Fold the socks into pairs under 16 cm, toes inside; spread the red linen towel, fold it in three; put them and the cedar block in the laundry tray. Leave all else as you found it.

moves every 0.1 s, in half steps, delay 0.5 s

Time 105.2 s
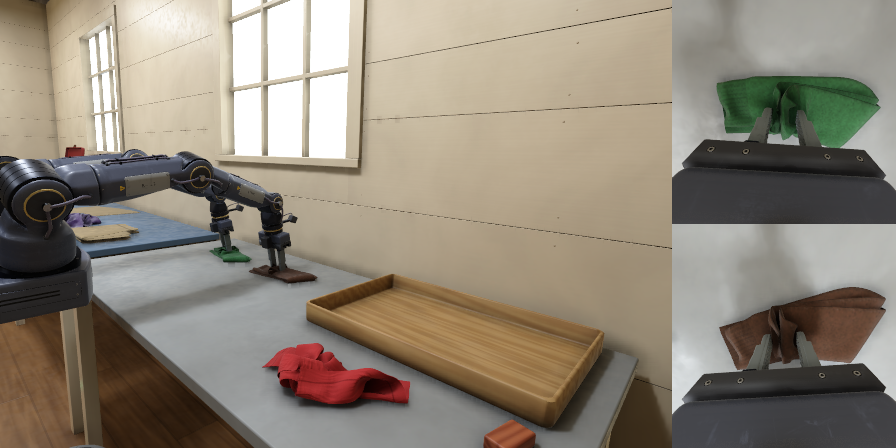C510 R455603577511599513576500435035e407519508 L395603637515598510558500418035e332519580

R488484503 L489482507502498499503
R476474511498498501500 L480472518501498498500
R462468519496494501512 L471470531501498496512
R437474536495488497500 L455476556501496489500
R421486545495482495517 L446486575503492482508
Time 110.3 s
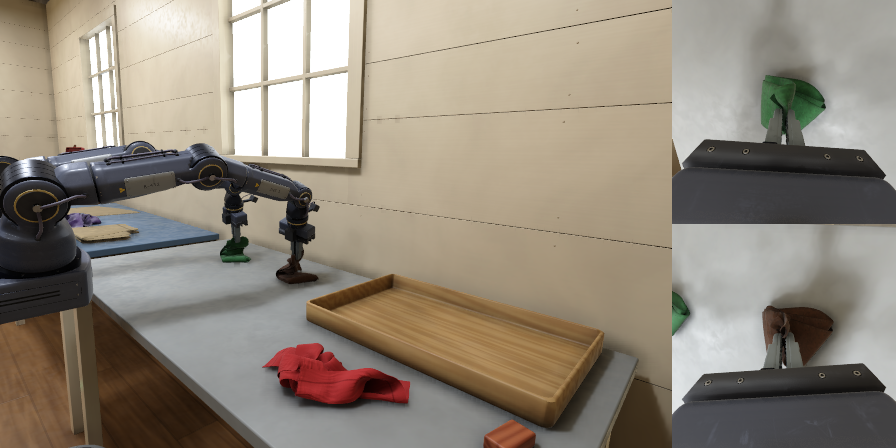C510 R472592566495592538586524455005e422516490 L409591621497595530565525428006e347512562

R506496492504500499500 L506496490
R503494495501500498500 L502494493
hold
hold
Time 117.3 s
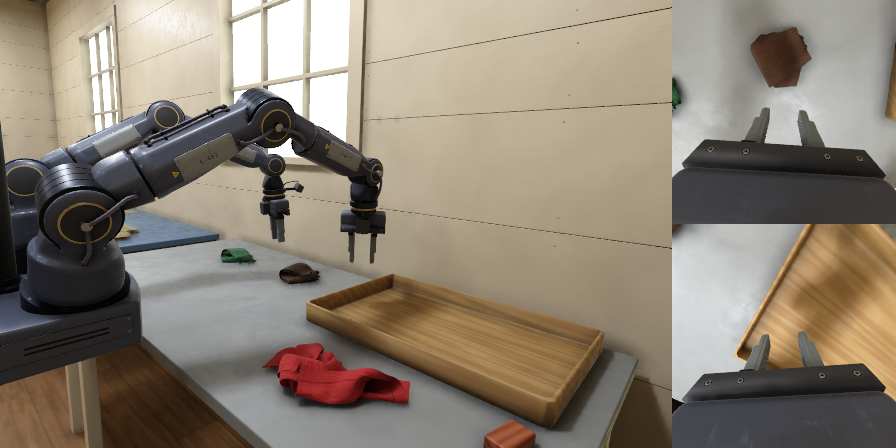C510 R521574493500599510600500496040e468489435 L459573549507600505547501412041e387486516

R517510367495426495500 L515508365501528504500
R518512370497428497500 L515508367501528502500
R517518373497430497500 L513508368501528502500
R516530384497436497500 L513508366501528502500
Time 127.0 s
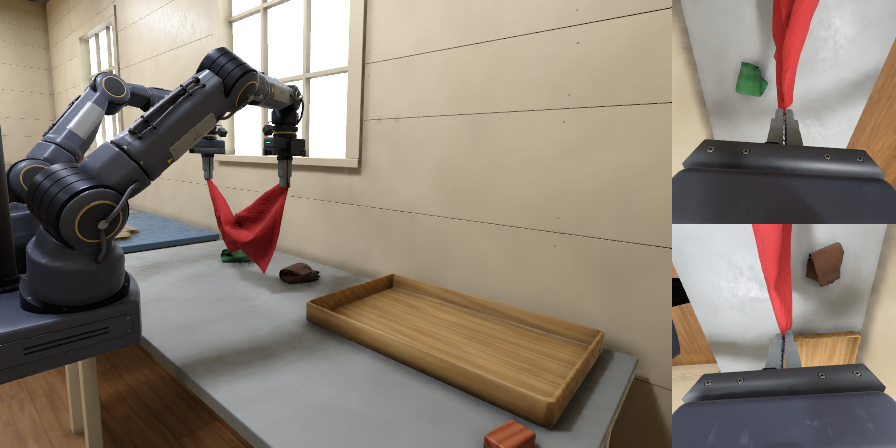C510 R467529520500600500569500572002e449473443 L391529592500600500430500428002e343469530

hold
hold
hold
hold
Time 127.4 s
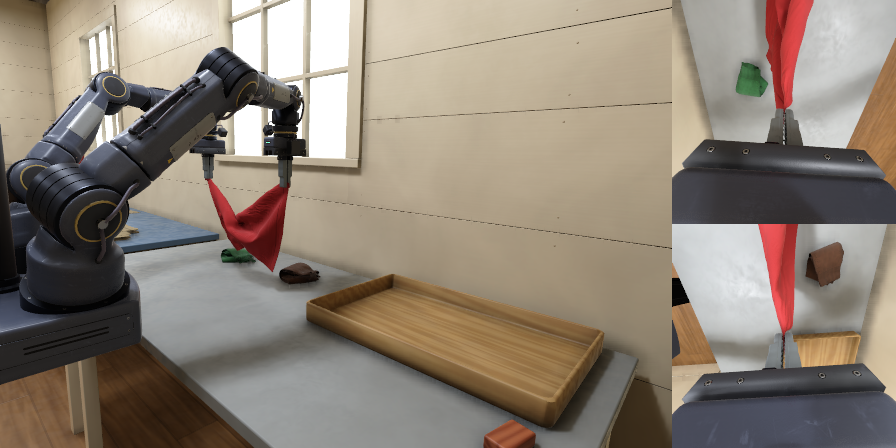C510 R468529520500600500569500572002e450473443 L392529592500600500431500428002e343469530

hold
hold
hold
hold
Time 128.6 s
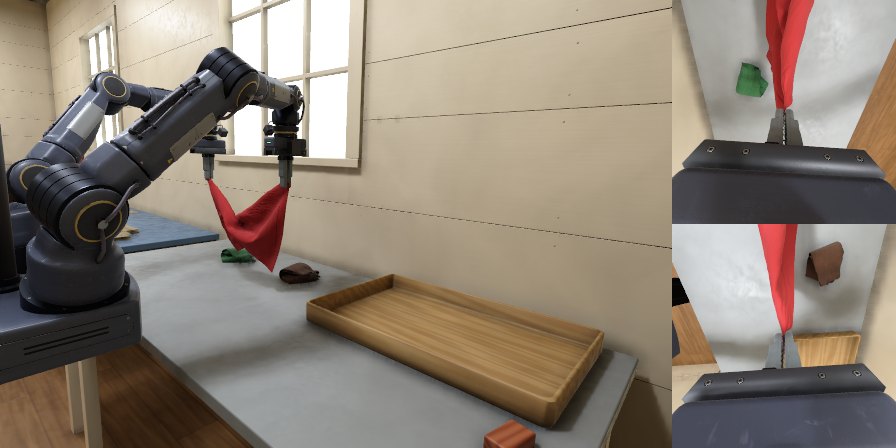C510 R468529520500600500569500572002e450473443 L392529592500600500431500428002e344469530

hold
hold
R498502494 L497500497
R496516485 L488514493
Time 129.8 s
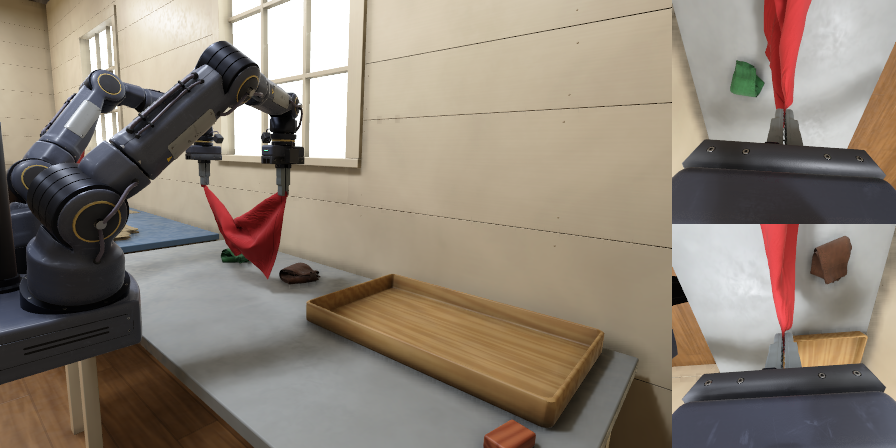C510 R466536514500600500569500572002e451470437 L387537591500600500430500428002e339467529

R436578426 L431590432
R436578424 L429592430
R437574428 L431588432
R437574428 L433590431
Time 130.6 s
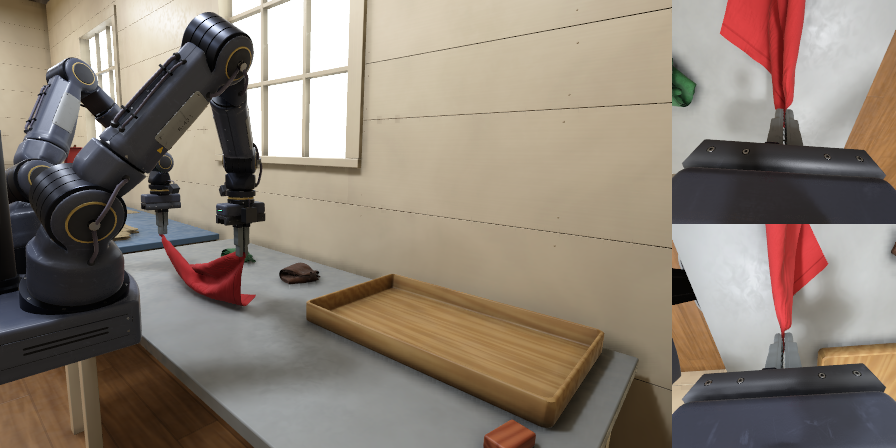C510 R443571485500600500569500572002e451464424 L359576566500600500430500428002e324461523

R479514477 L479534477500500500528
R490506486 L488516487
L491504490
hold
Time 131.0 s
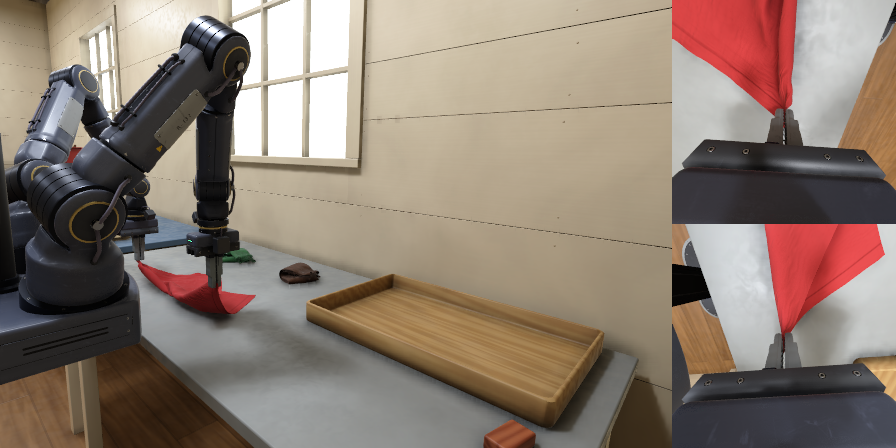C510 R431586471500600500569500572002e449464428 L346595553500600500430500428002e324465528

L497498497
hold
hold
hold
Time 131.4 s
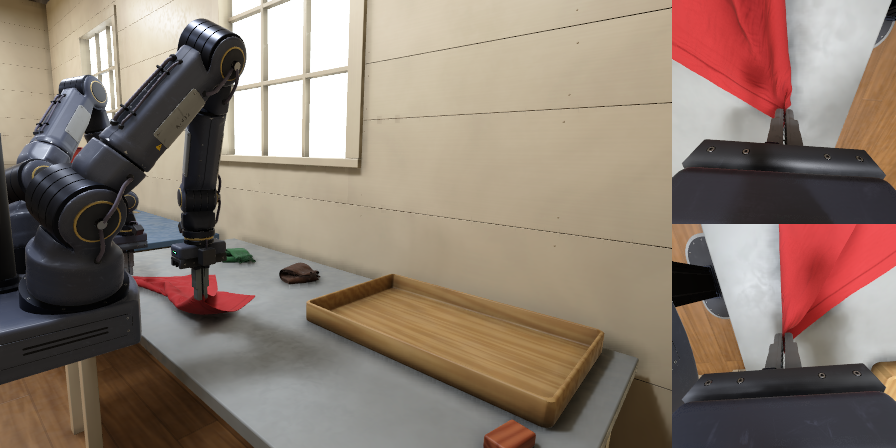C510 R426590466500600500569500572002e446464432 L340603548500600500431500428002e326469532

hold
L502486499
L504470501
L511450503500502500500
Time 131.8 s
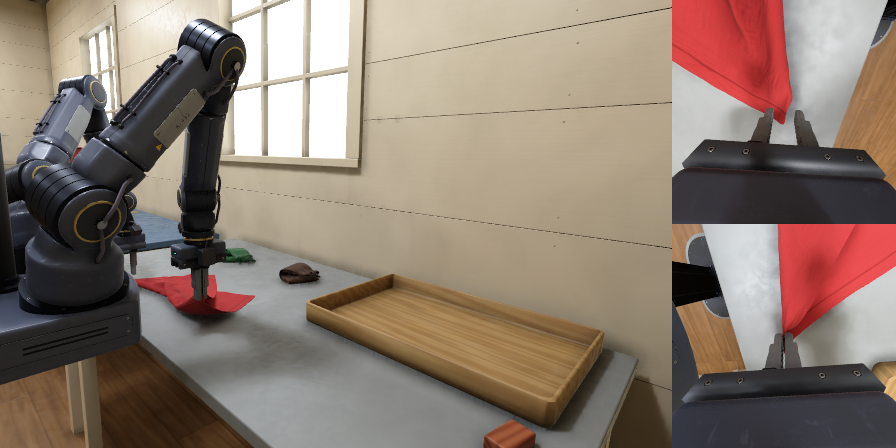C510 R426590466500600500569500572002e446464432 L340603547500600500430500428030e326469532

L527442507500506500503
L559448517500514500500
L590460527500524500507
L615470533500530500500
L619476533500532500510
L616478530500530500500
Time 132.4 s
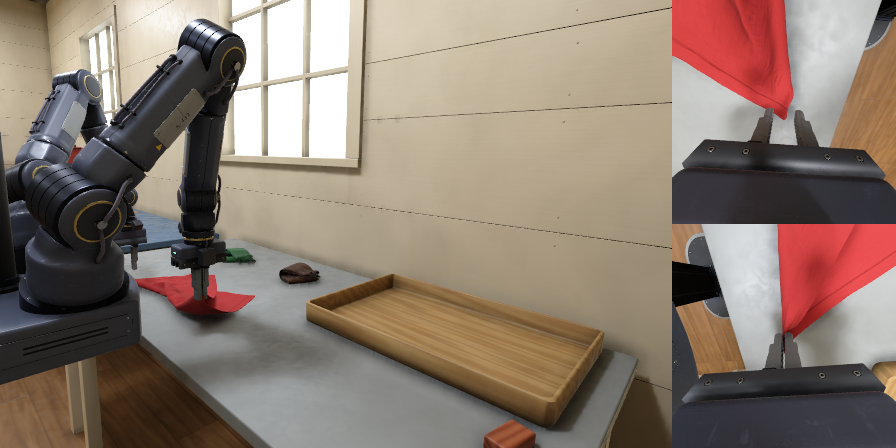C510 R426590466500600500569500572002e446464432 L341598548500600500430500429030e323465528

L609478528499530498500
L592482524501524498500
L571486518502520499500
L547490512502514499500
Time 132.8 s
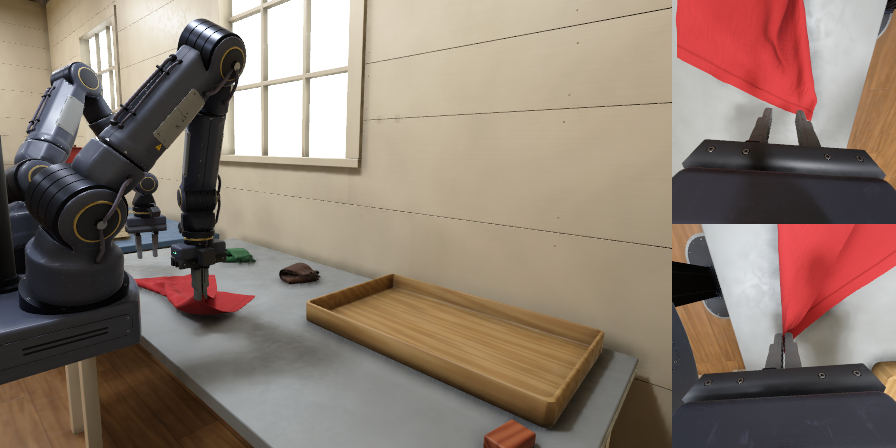C510 R426590466500600500569500572002e446464432 L358589553500600500420500440037e327464526

L527494507500508500503
L511496503
hold
L499498498
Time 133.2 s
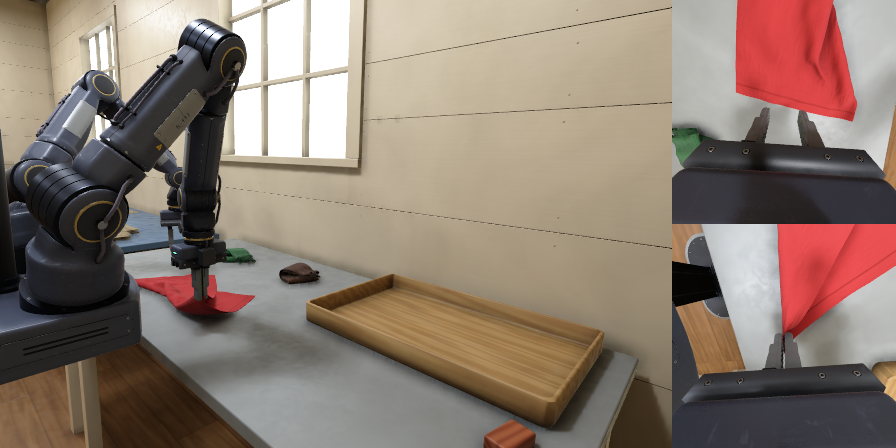C510 R426590466500600500569500572002e446464432 L380585560500600500409500458040e336468531

hold
hold
hold
hold
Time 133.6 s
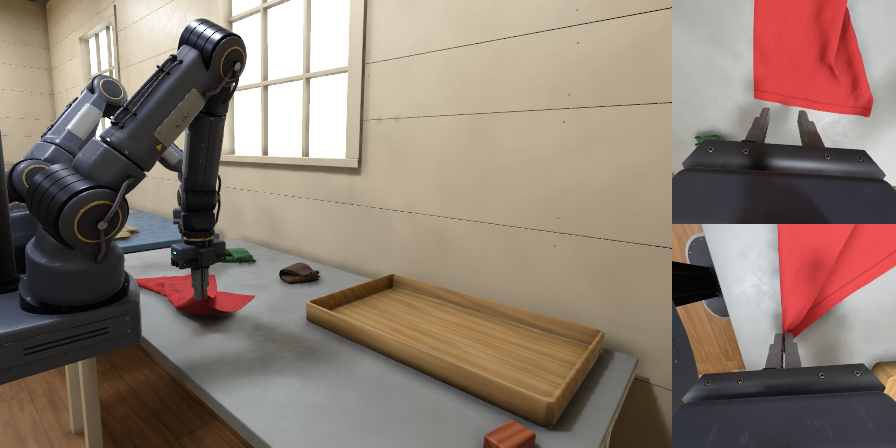C510 R426590466500600500569500572002e446464432 L387584562500600500407499464040e340470532

hold
L498500499
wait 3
L511512501
L526532505
L546560510
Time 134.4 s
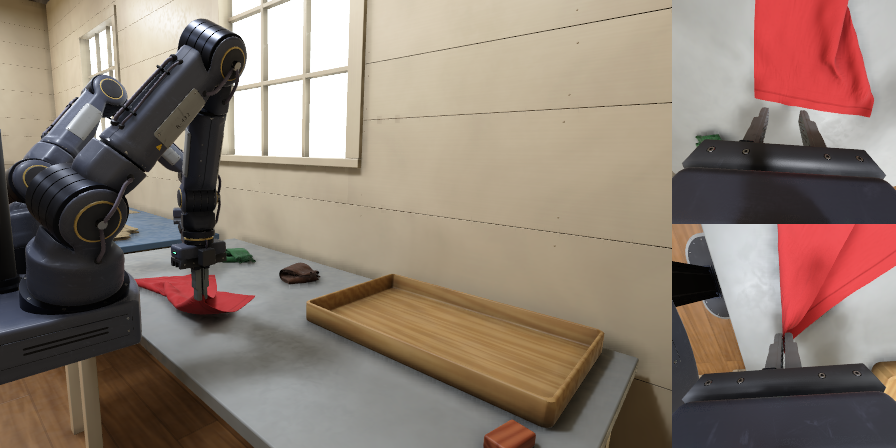C510 R426590466500600500569500572002e446464432 L387584562500600500407500464043e340470532

L556576516
L549566513500498500500
L535546507
L515520502
L504506499
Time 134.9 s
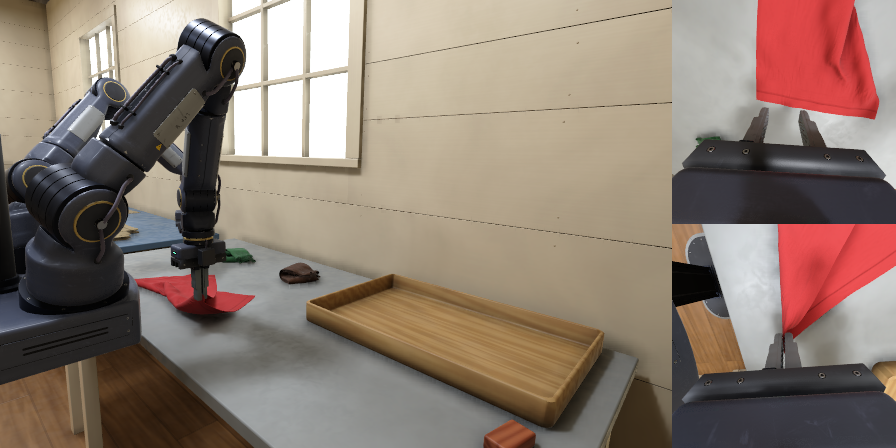C510 R426590466500600500569500572002e446464432 L390587563500600500407500464043e343473534

hold
L499498498
hold
L500508500
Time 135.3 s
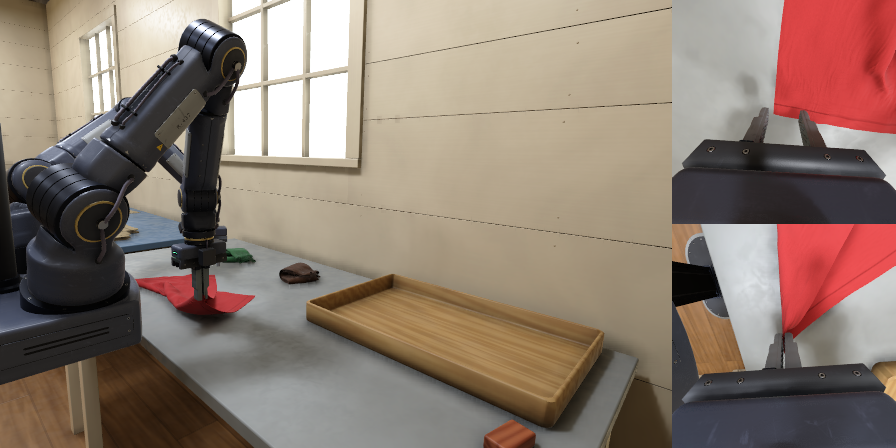C510 R426590466500600500569500572002e446464432 L400600565499600499407499463043e353484540

L499518502
L499528504
L499530504
L499526502
L498516501501500502485
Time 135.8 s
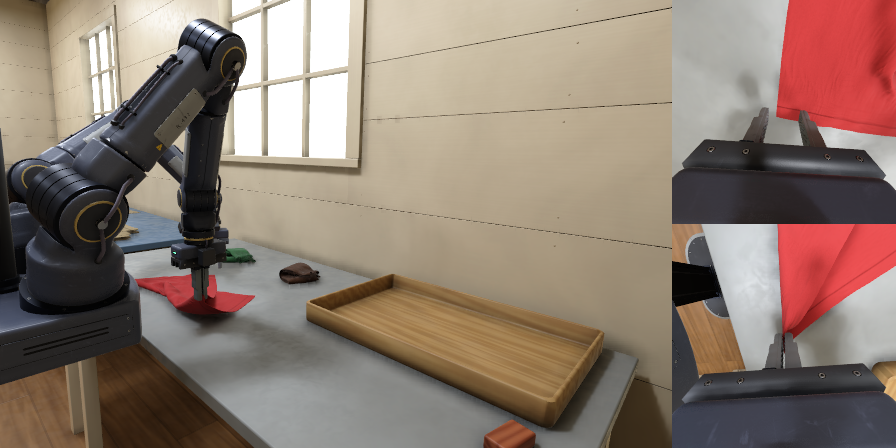C510 R426590466500600500569500572002e446464432 L400602566500600500407500463043e354485540

L495506497
L490504494500500500471
L486502494
L488504495499500498490
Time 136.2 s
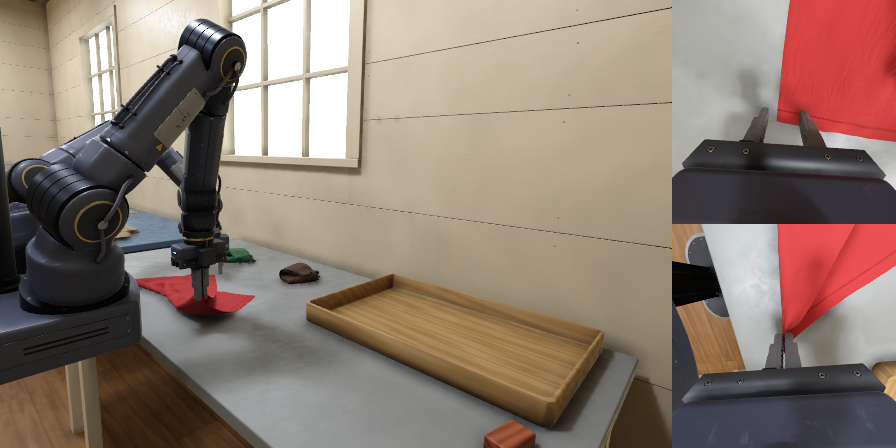C510 R426590466500600500569500572002e446464432 L400608567500600499407499463043e355489542

L488504495500502500493
L484504494500500500493
L483504492500500500493
L483504492500500500492
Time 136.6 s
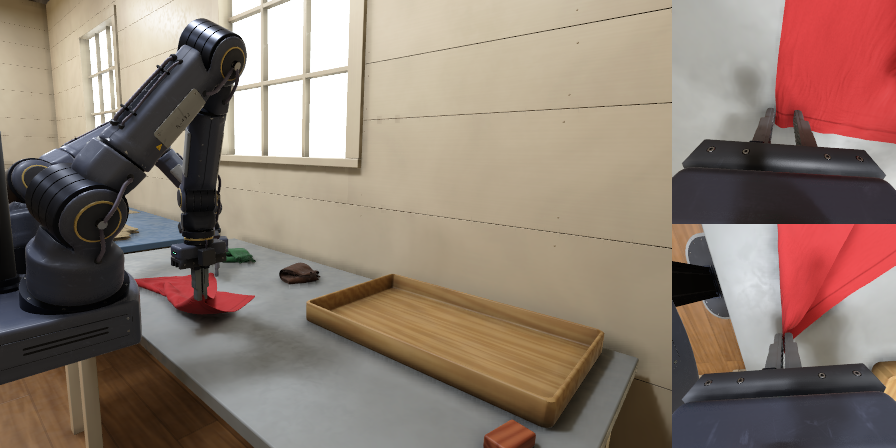C510 R426590466500600500569500572002e446464432 L399609566499600499407499463020e356490542

L490504494500500500495
hold
hold
hold
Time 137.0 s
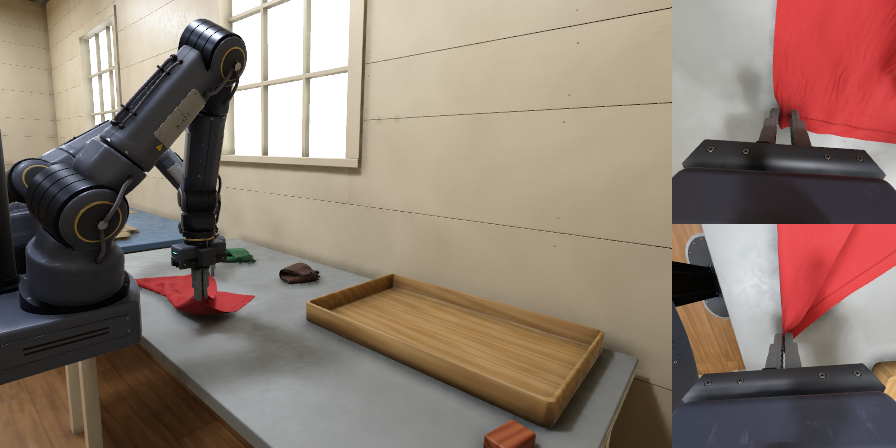C510 R426590466500600500569500572002e446464432 L397609566499600500407499463015e355489542

hold
hold
hold
R498492499 L493488496
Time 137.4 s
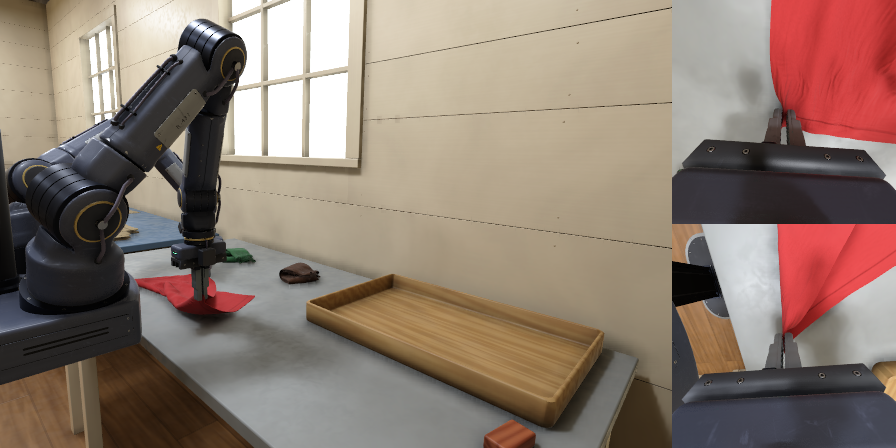C510 R426590466500600500569500572002e446464432 L396609565499600500407499463004e354488542

R498482499 L488468493500496500500
R495464497 L480434489499494498500
R493452498 L472404483499492498500
R493444496 L466388480500490500500
R493438496 L463380479500488500500
R493434496 L454384475500486500500
R491430496 L444388472500486500500
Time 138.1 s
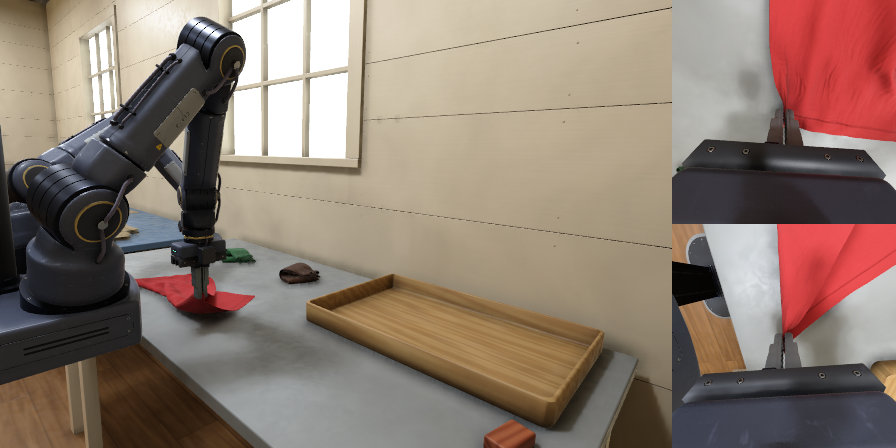C510 R426588466500600500569500572002e446463430 L394606565499600500407499462003e352486541

R489428497 L435398466500486500500
R486426495 L427406462500484500500
R486426495 L417414456498482501500
R486424495 L413420456499482502500
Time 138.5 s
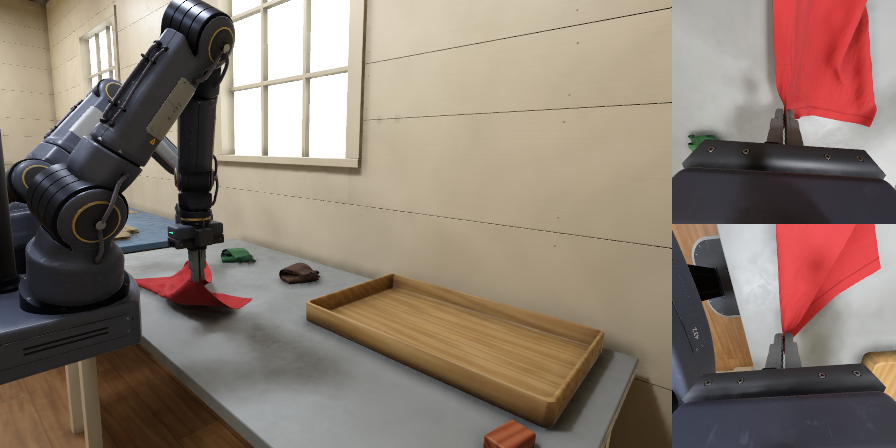C510 R425577465500600500569500572002e444458420 L388585561500600500410500456003e341470532

R486424494 L411422454499484502500
R484422494 L411422454498482501500
R484426496 L413426456500484500500
R486432495 L420432460500484500500
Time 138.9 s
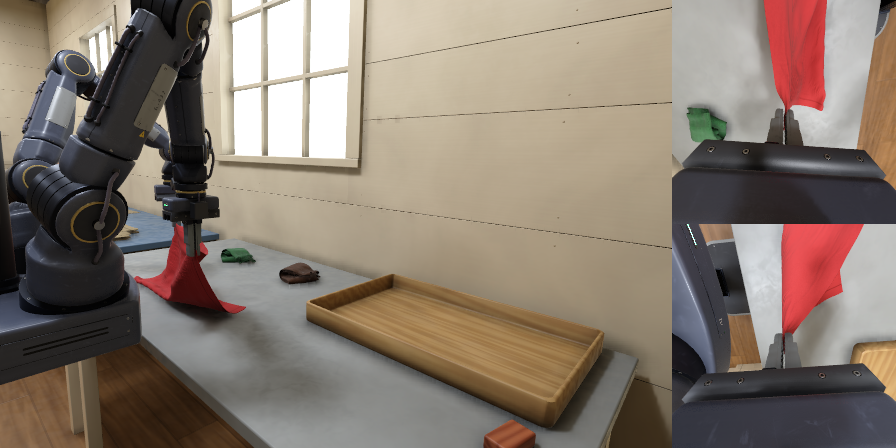C510 R422562465500600500569500572002e438453407 L375563555501600501416501446003e325457516

R491446496 L435446468498488501500
R493458496 L449456475499490502500
R495472497 L466470482
R496482499 L478480489500496500500
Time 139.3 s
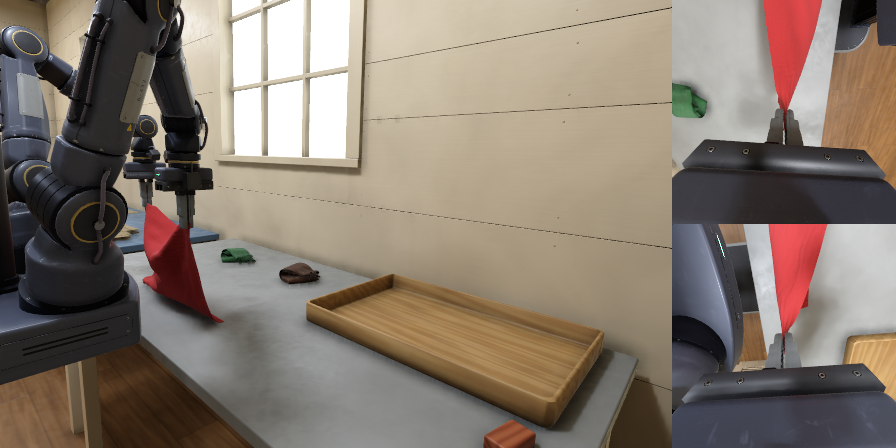C510 R419546464500600500569500572002e431450396 L357546546500600500423500436003e309450495

R498492501
L498496499500498500500
hold
hold
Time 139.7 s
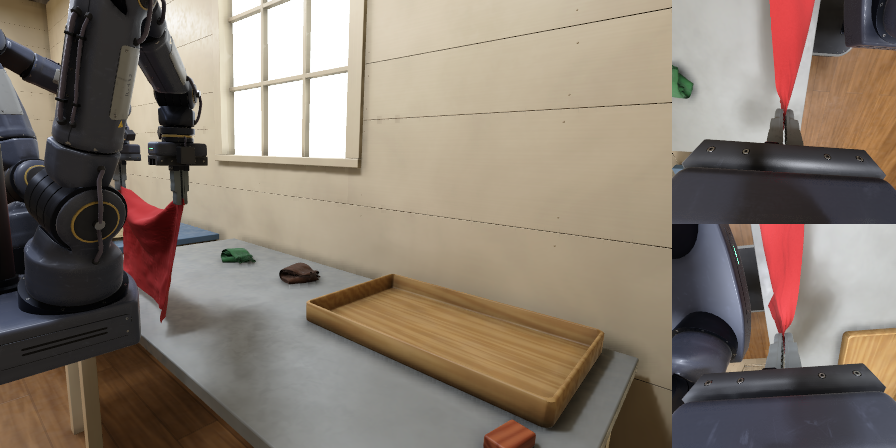C510 R417534464500600500569500572002e427449390 L343534538500600500429500429003e300449478

hold
hold
R499500498 L499500498
hold
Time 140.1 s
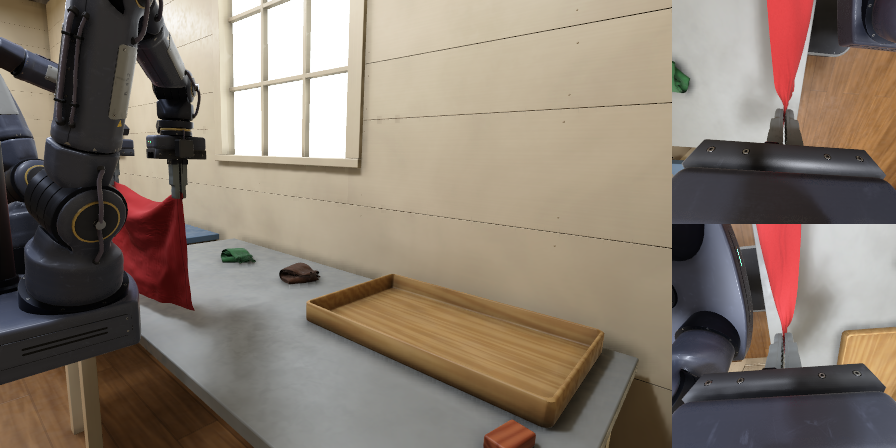C510 R417532464500600500569500572002e427449390 L340532537500600500431500428003e299450475

hold
hold
R501502502 L502502501
R511516511 L511514511
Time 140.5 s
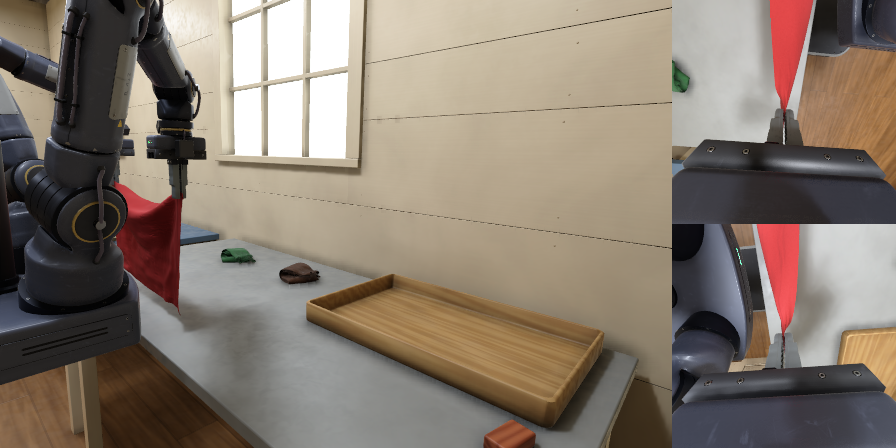C510 R417532464500600500569500572002e427449390 L340532537500600500431500428003e299450475

R526534526 L526532526
R548560547 L546560547
R563582563 L561582564
R570594572 L570594572
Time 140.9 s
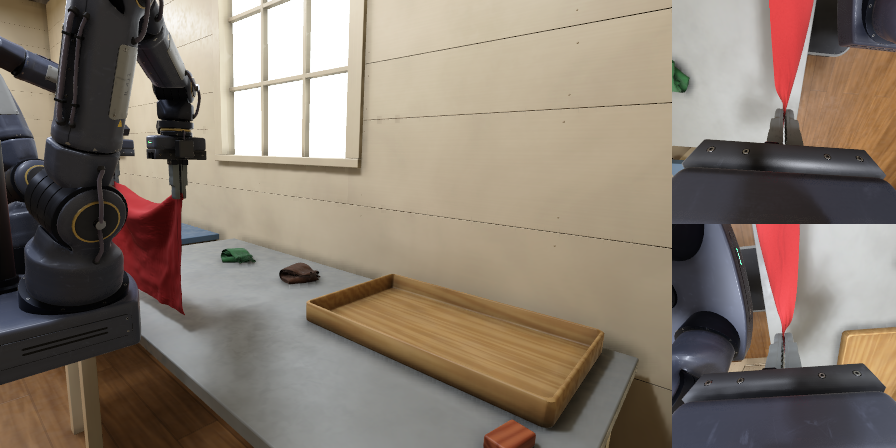C510 R417532464500600500569500572002e427449390 L340532537500600500431500428003e299450475

R570596572 L570596572
R569600570e566554598 L569600570
R569600568 L569600568
R569600568 L569600568
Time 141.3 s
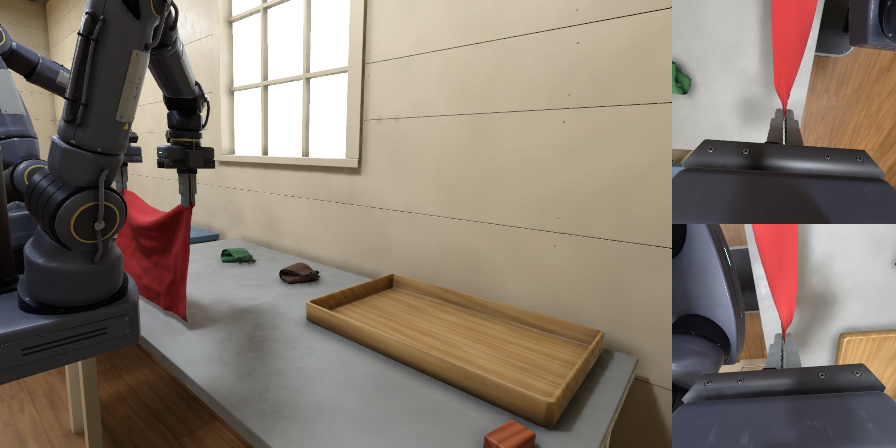C510 R422539469500600500569500572002e432450398 L345539543500600500431500428003e304449485

R567598569 L567598569
R567598571 L567598571
R569598568 L567596571
R566592565 L564592567
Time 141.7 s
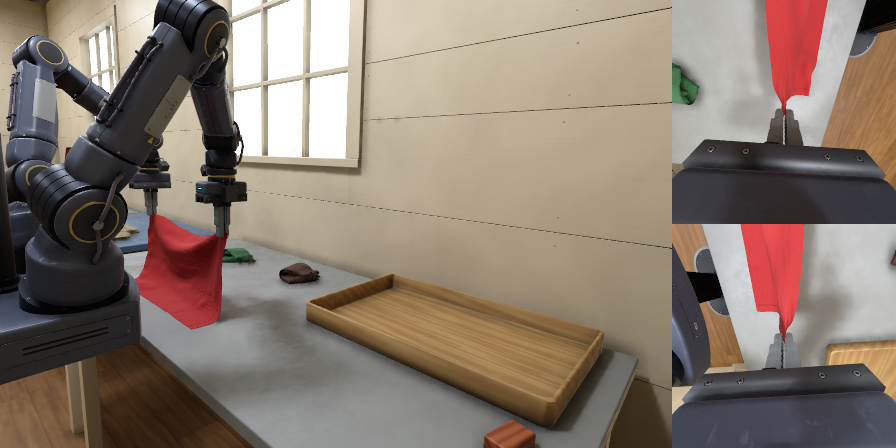C510 R436559484499600499569501572002e445459419 L360559558500600499431499428003e318454510

R561582562 L558582561
R552566552 L550566553
R545554544 L541552545
R531536531 L529536531
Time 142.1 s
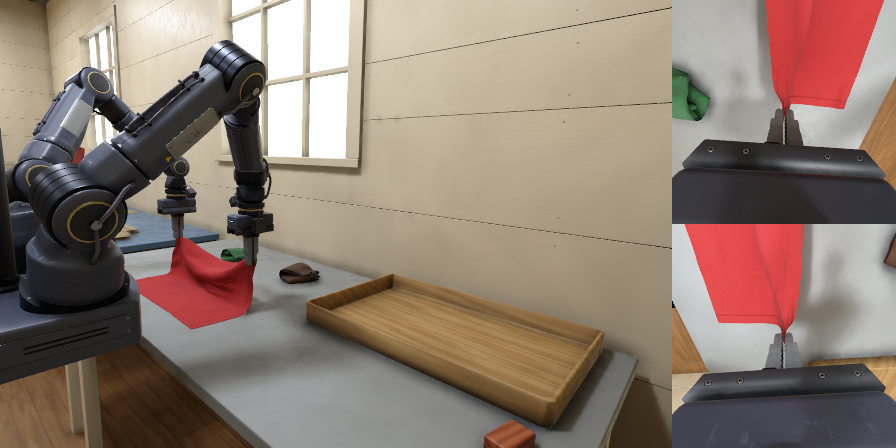C510 R450580499499600499569501572002e456474437 L374580572500600499431499428003e334468531

R520520519502500499527 L520520519502500499527
R514504513 L511506511
R511498509 L510498508
L505494505
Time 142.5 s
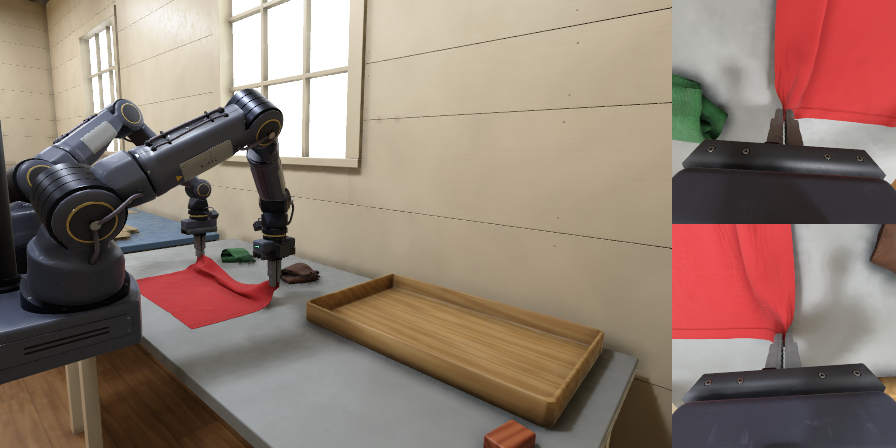C510 R463598512499600499569501572002e461492449 L386598585500600499431499428003e346486543

L502496501
hold
hold
hold
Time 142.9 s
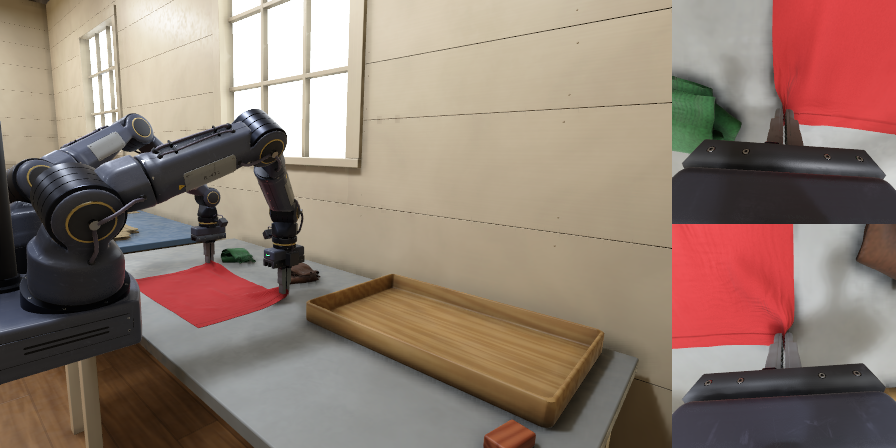C510 R468603517500600500569500572002e462499453 L391603590500600500431500428008e350494546

hold
R502492501 L502492501
R505482505500502500500 L507484504
R506470507500506500500 L514470505500496500500
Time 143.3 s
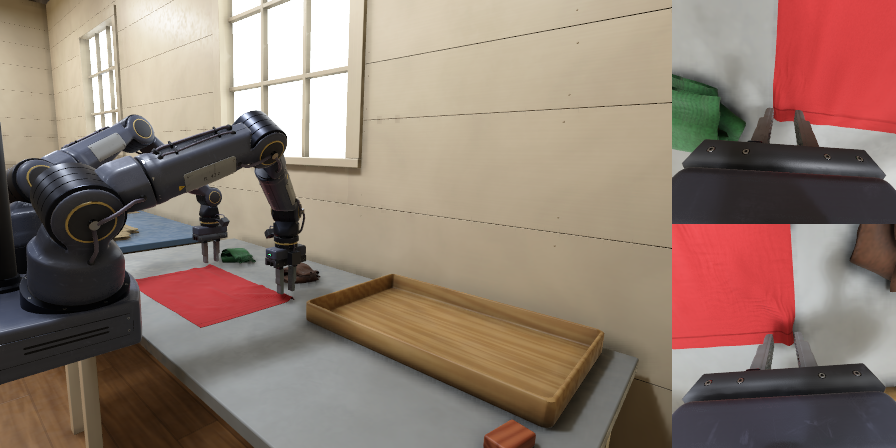C510 R469603518500600500569500572029e462499453 L392603591500600500431500428030e351494546

R500460500500512500503 L516460498500490500503
R479452475500530500500 L517448472500472500500
R452450447500550500506 L518442443500454500506
R432450427500564500500 L515438419500440500500
R422448422500572500500e463414456 L516436408500434500507
R421448418500574500500e456416454 L515436403500430500500
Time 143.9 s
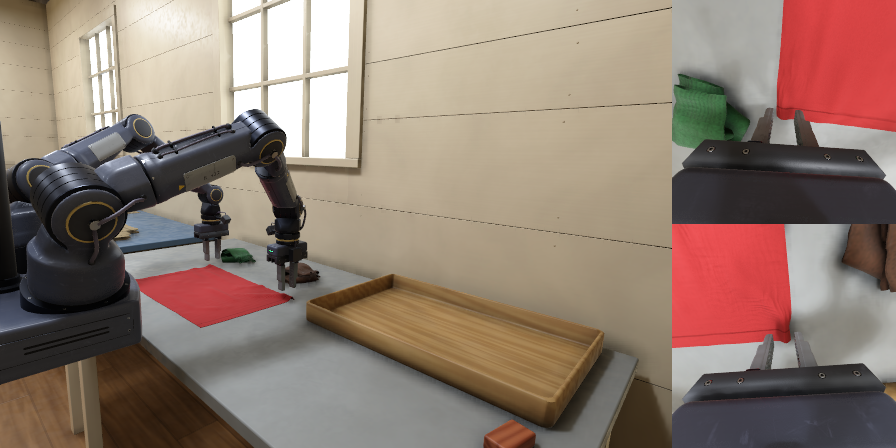C510 R470600519500600500570500571029e461498453 L394600592500600500431500427030e351494546

R421450416498574501505e450420454 L515436403500430500500
R424452421498570501500e448428454 L513440411498434501500
R428454427498566501500 L513444418498438501503
R442462439500556500500 L510456431498448501500
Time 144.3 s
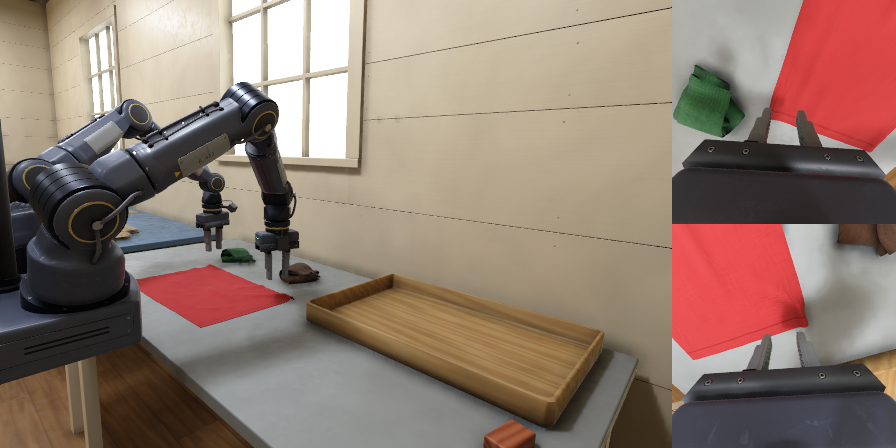C510 R461590510500600500589500546035e457484447 L397589583500600500456500410036e352482539

R454470453500544500500 L508464446498460501500e505470457
R468480467499528502500 L504476463500474500500e506482469
R480488481499518502500 L504486478500484500500
R491496490 L501494489
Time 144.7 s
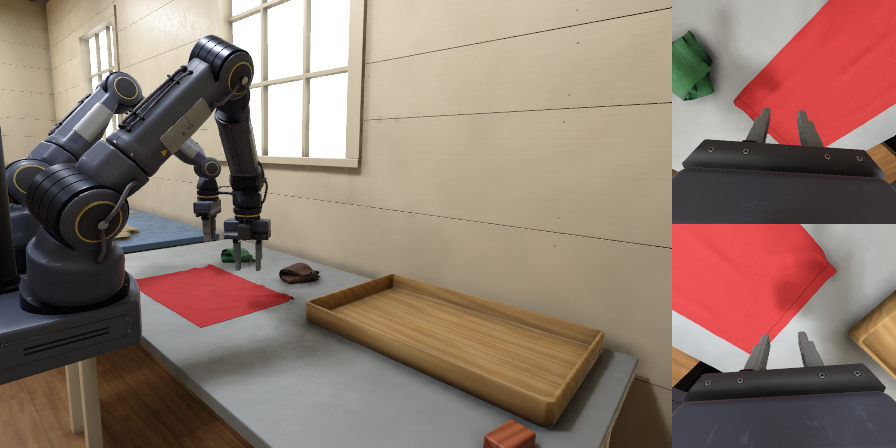C510 R445580494500600500600500495040e447467437 L400576564501600501503501400039e353467525

L499496496
hold
R498498499 L499498498500500500500
hold
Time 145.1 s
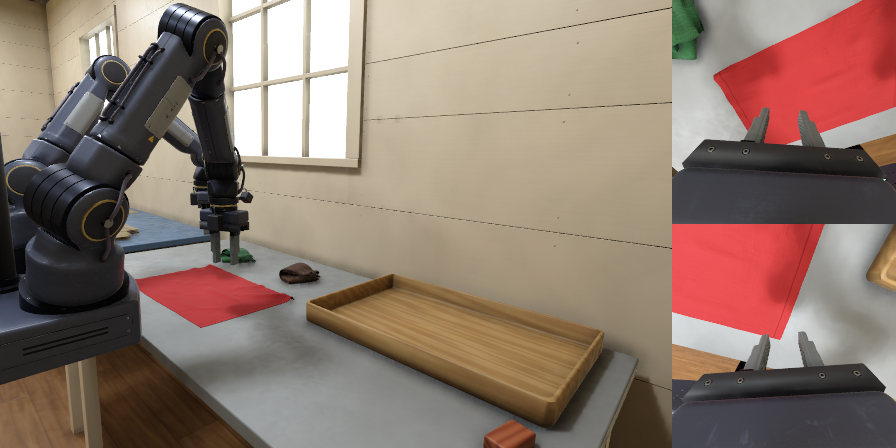C510 R435573484500600500593500463040e439458429 L402568552500600500533500406042e353460515

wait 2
R496516493500506500500 L512506492500498500500
R490538486500514500500 L531514483500494500500
R479572477500526500500 L561528466500490500500
R473596468502534499500 L587538453500484500500
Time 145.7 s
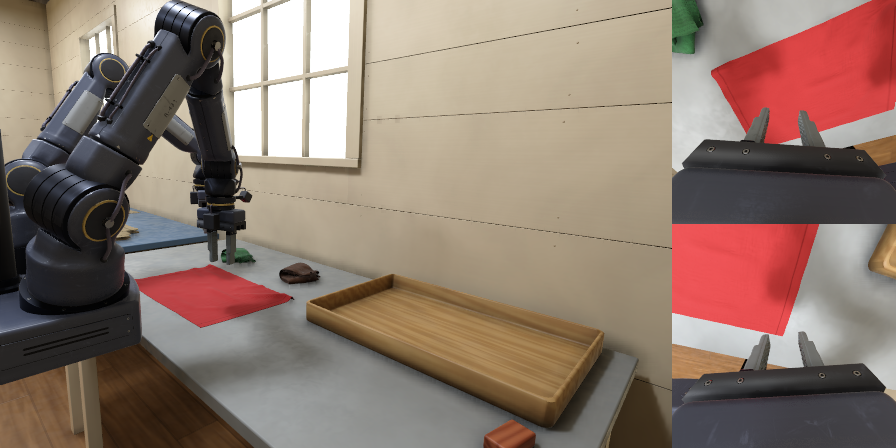C510 R434573482500600500591500460040e438457428 L403567551500600500536500407042e353460514

R471600464502534499500 L602546447500482500500
R474590468500532500500 L607548443502480499500
R481564476500524500500 L608548441502480499500
R488536487502514499500 L607548443502482499500
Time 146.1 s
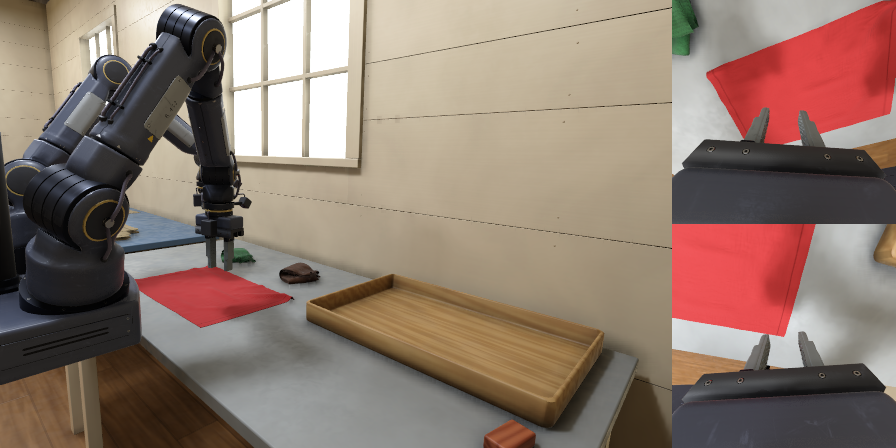C510 R433578481500600500588500453040e438458430 L407570549500600500539500408042e356461514

R494516493 L609548443500482500500
R497506497500502500500 L611550442500480500500
L605550446502480499500
L602552447501480498500
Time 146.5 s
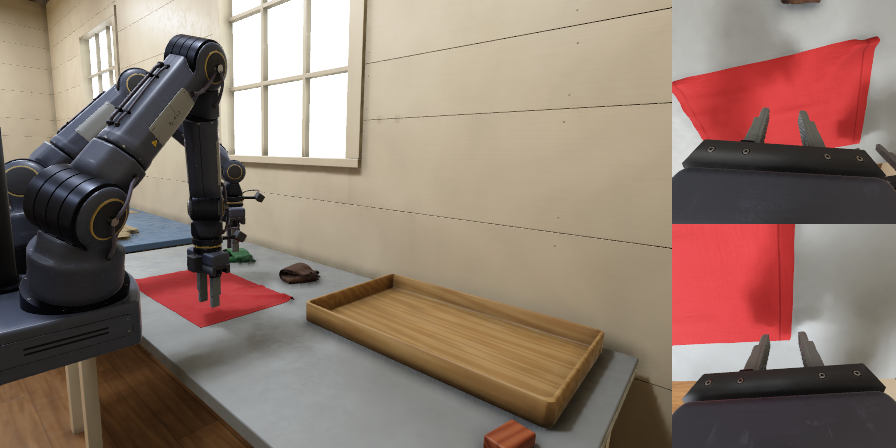C510 R427598474500600500575500434040e434465447 L428580538500600500551500414042e373468511

R498498499 L587552453499482498500
L565548465499484498500
L536530482499490498500
L512510492
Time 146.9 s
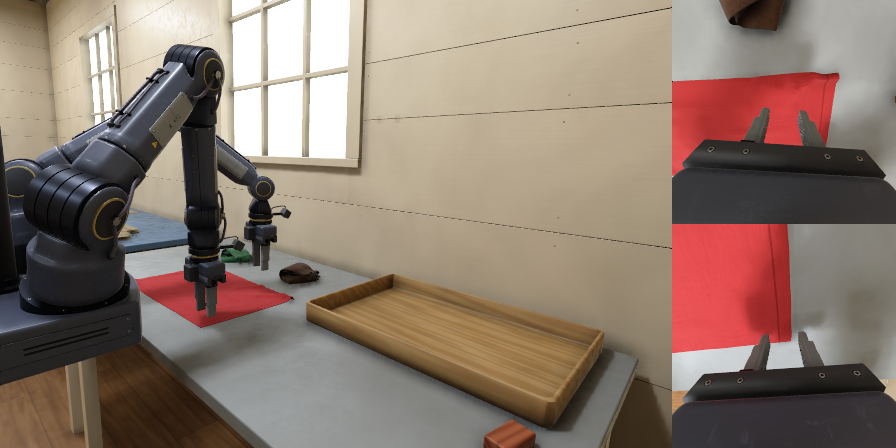C510 R426602473500600501572501430040e431467452 L451590526499600500562501422042e391482504

hold
L496498501500500500500
L498498501
hold
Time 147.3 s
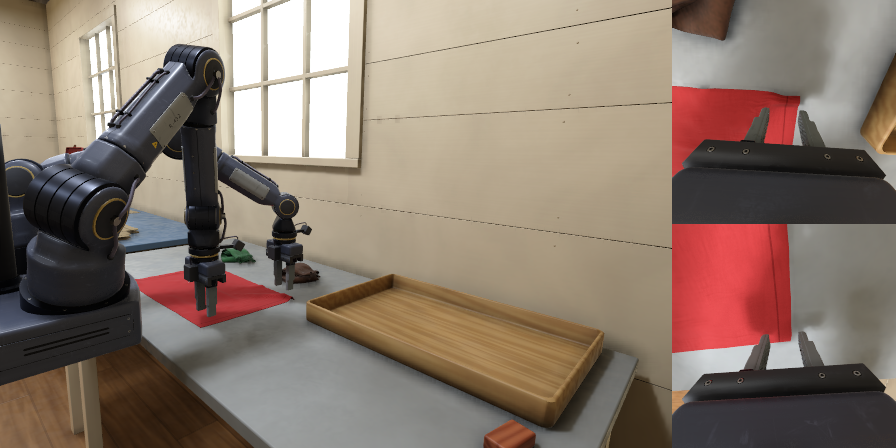C510 R426602473500600501572501431040e431467452 L468601517499600501571501430042e404500498

L498500499
R498508499 L498508499
R498518499 L498518499
R498528499 L497528497
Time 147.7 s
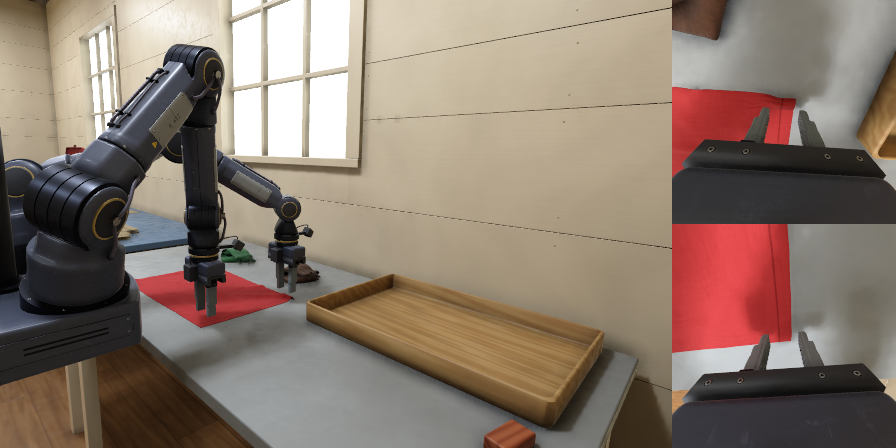C510 R426601473500600501572501431040e431467452 L469601517499600500572501431042e405502497

R498530499 L497532497
R498526499 L497526497
R496518499500500500487 L495518497500500500487
R494508502 L492506502
R491506507500500500474 L489504505500500500473
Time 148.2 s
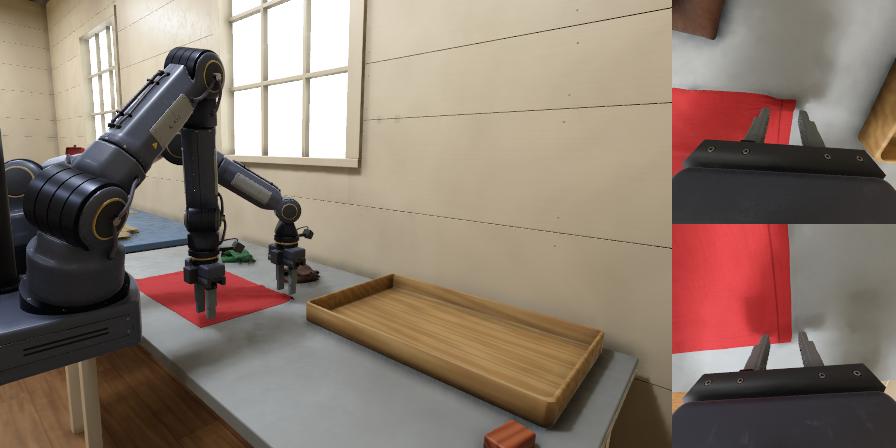C510 R426603473500600501572501431040e430469454 L469603517499600500572501431042e405503497

R490504509 L488504510
R490504509500500500460 L488504510500500500465
R489504507 L488504508
R491504505 L489504505
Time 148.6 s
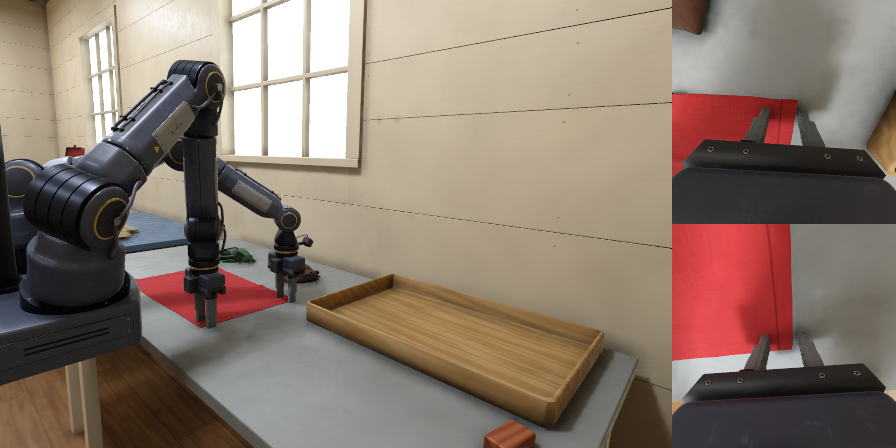C510 R426609473500600500572501431040e429473459 L469609517499600501572501431042e406506497

R491504507 L486504508
R489504507 L486504510
R491504507
hold
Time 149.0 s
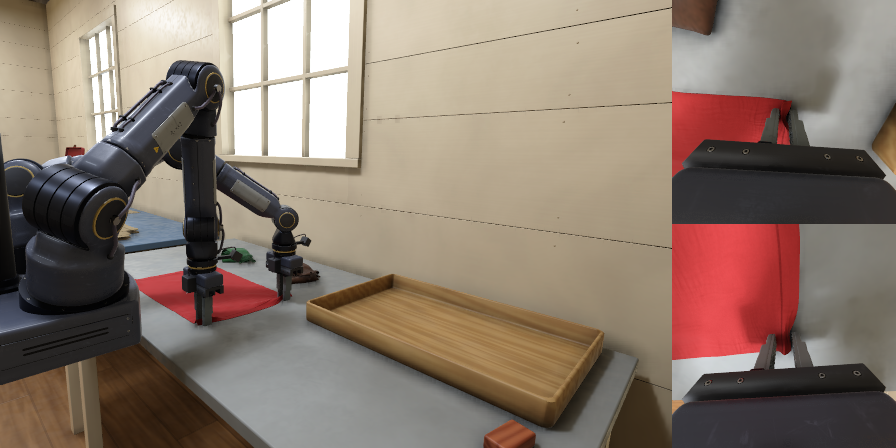C510 R424609475499600501572502431015e429473460 L467609518499600501572501431007e406505498

hold
hold
R489490507 L488490508
R481470516 L478470517
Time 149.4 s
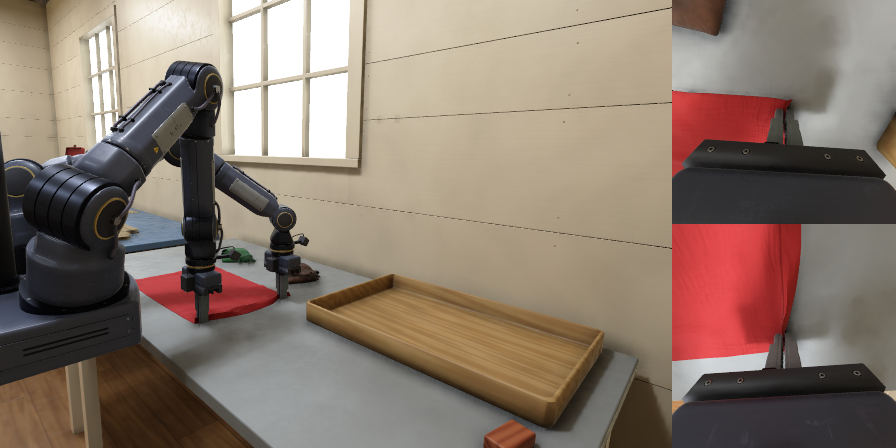C510 R423609476499600501572501431003e428473460 L465609520499600501572501430003e405504499

R469436529499500498500 L467432530499500498500
R455408539 L457404539
R443398549497500497500 L445394548497500497500
R435406557494500493500 L435406557493500496500
R424428571489500489500e448492508 L424430571489500491500
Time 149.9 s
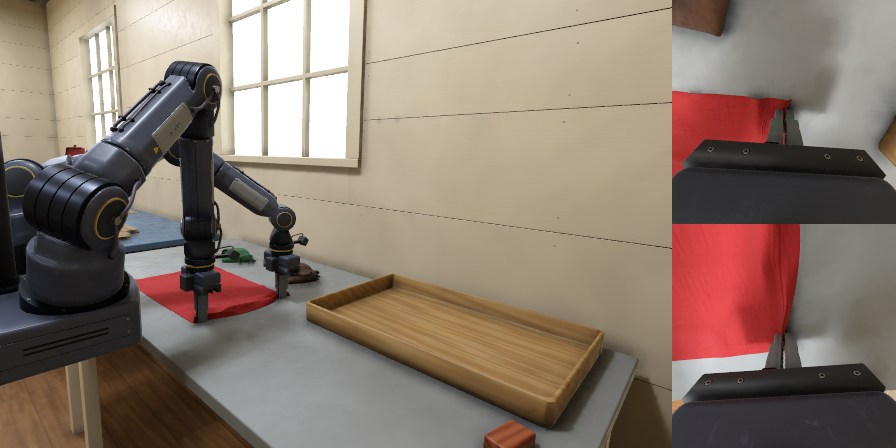C510 R422608477499600501572501431003e427473460 L464608520499600501572501430003e404503500

R416458579483500484500 L414458580484500486500
R416500579480500481500 L416498579480500481500
R422534571480500479500 L424532571479500477500
R434560560480500479500 L435558559479500477500
